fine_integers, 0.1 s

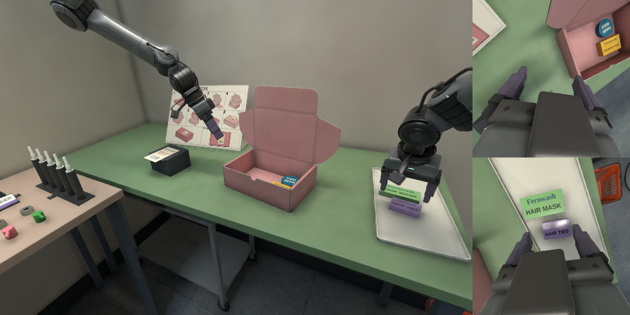R 342 -389 67, 33 -7 -94, -19 -98 0, 83. L 347 196 159, 21 -37 -90, -70 -70 13, 94. Base. Camera -307 -278 445, 77 47 -44, 49 -87 -7
34205,-38913,6700,30480,-2931,5315,8331,34723,19560,15862,26208,-10397,4877,9400,0,0,0

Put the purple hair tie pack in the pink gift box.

34619,-39610,6406,30469,-2937,5322,8331,34695,19566,15863,26208,-10400,4876,9400,-1,-3,0
